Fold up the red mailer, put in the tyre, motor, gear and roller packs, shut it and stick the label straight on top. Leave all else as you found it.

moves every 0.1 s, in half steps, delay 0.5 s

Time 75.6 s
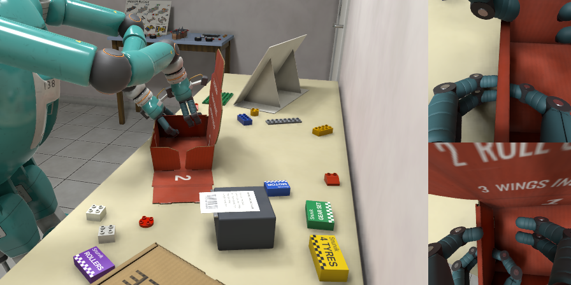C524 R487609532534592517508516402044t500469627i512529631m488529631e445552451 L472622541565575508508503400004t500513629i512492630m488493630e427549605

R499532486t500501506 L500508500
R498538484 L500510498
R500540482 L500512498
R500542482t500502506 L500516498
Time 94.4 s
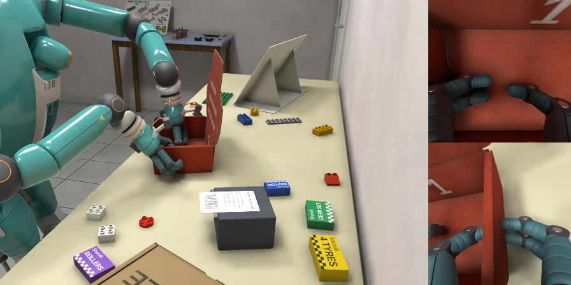C524 R477620478565573520509519402012t500483630i512510629m488513629e398591406 L477627520518598501505501400021t500519627i512481630m488480626e437545583

R500502500480500500500t500512492m500493497 L500428500498496498500t500508501i500493500m500490502
R500504496482500500500 L498418498m500491501
Rt500508495 L499422490500498498500
R500502502t500508497i500492498m500494499 L504428482498498498500m500499500
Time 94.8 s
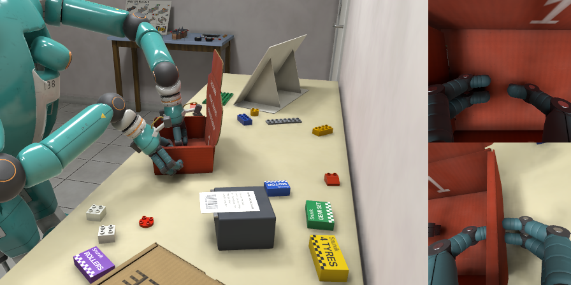C524 R477621478566574513508509401012t500483629i512511629m488513629e401592408 L476626519517599502506501400028t500523629i512478630m488479628e437545583

R500500500504500502500t500509496i500491497m500493498 L513446467495498494500m500502500
R500500500508500501500t500511495i500490496m500492497 L523462450493498489500
R498500500t500512493i500489494m500490495 L530480437490498485500
Rt500509495i500492496m500493497 L532494433489498485500
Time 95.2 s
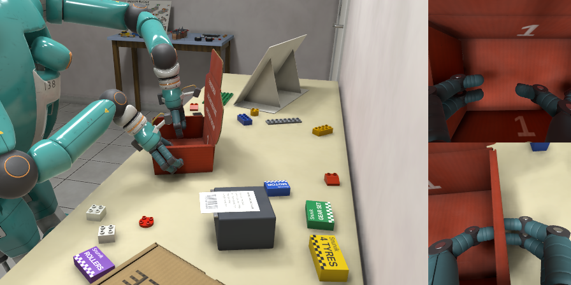C524 R478621478567574504508498400007t500487627i512511629m488511629e404592411 L476610518518598501508500400044t500531629i512471630m488469631e438536585

Rt500508495m500494497 L532504433490500485500
L532508433491500487500
R500502500 L526520433493498491500
L518530440495498494500
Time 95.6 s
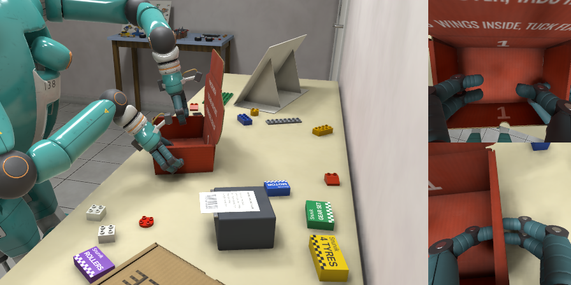C524 R478620478567574507508501400006t500487628i512510630m488511630e403592411 L481601508526597497509494401043t500531629i512471630m488470631e440533579

L510524463
L505510487
L500502500
hold
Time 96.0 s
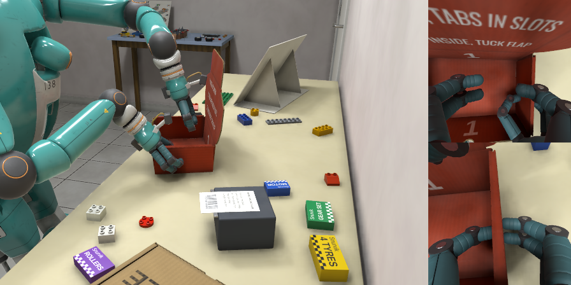C524 R478620478567574506508501400006t500487628i512510630m488511630e403592411 L488603494534594491509487401043t500531629i512471630m488470631e440535567

hold
hold
hold
R498502498
